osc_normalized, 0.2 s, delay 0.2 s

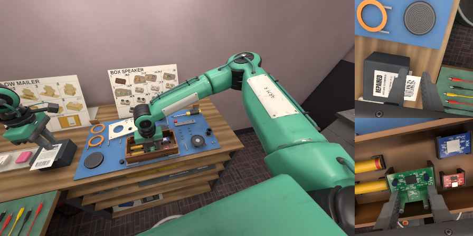R 475 -14 65, 0 -1 -100, -8 -100 0, 41. L 538 343 180, -1 0 -100, -100 8 1, 22. Base. Camera 134 -24 576, 68 -23 -70, -31 -95 0

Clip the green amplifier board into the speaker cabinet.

[0.000, 0.001, -0.009, 0.006, -0.001, 0.001, 0.08, 0.000, 0.000, 0.000, 0.000, 0.000, 0.000, 0.60, 0.000, 0.000, 0.000]
